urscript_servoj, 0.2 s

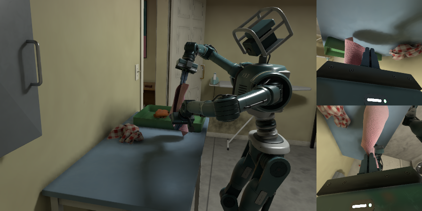R joints 122 38 -96 109 -64 66 -35, 426 -38 322, 19 44 -88, -93 -20 -31, 3. L joints 85 47 -101 116 -102 35 -1, 448 42 95, 26 -64 -72, 95 32 6, 3. Torso joints 461. Base. Camera 459 1408 561, 6 -97 -25, -100 -7 2
servoj([2.1244, 0.6678, -1.6780, 1.8987, -1.1211, 1.1541, -0.6120]) # right
rq_move(249) # right
servoj([1.4760, 0.8231, -1.7620, 2.0171, -1.7863, 0.6044, -0.0227]) # left
rq_move(249) # left
set_torso([0.461])
set_base([0.000, 0.000, 0.0000])

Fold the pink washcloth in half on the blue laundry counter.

servoj([2.1081, 0.7348, -1.6716, 1.9809, -1.1149, 1.0906, -0.5278]) # right
servoj([1.5861, 0.8930, -1.7434, 2.0670, -1.6139, 0.7629, -0.1788]) # left
rq_move(255) # left
